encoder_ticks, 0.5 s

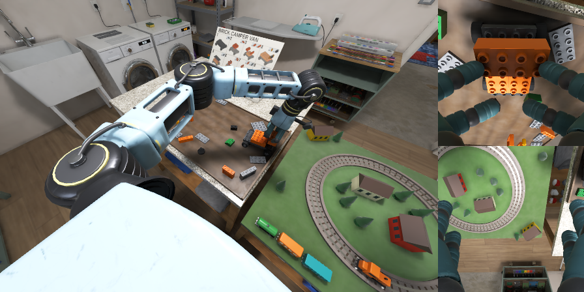R joints 132 6 -120 29 -49 116 111, 546 -167 1300, 0 0 -100, 0 100 0, 112, tips 19 -66 131, 19 66 131, -19 66 131, -19 -66 131. L joints 91 23 -93 75 -94 98 -116, 537 144 972, -5 20 -98, -97 -22 1, 47, tips 19 32 115, 19 -31 115, -19 -19 106, -19 19 107. Torso joints 715. Base. Head 40 53. Camera 112 47 1407, 46 39 -80, 64 -76 0
3546,2116,687,2372,1485,3362,3309,112,19,-66,131,19,66,131,-19,66,131,-19,-66,131,3079,2312,984,2896,982,3163,727,47,19,32,115,19,-31,115,-19,-19,106,-19,19,107,715,0,0,2048,2505,2647

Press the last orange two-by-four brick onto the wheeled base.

3545,2117,687,2372,1485,3362,3309,112,19,-66,131,19,66,131,-19,66,131,-19,-66,131,3056,2307,972,2891,962,3130,723,32,19,23,111,19,-19,107,-19,-19,107,-19,19,107,715,0,0,2048,2504,2647
